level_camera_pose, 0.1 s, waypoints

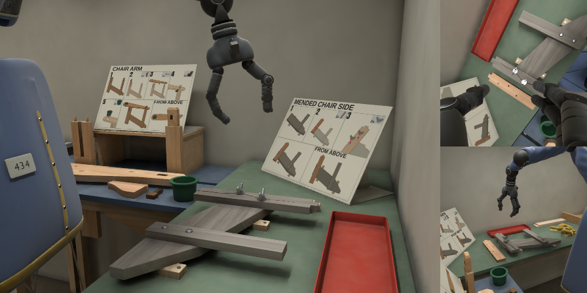R 54 99 889, 23 97 -6, -97 22 -9, 84, tips 0 -60 177, 15 47 178, -15 47 178. Base. Camera 1175, 0 21 98, 100 1 0
R514525472523597494403522491084t500500500i500500500m500500500 B500500500

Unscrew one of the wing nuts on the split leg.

R514527474516599496401516504071t500507500i500492500m500492500 B501500500
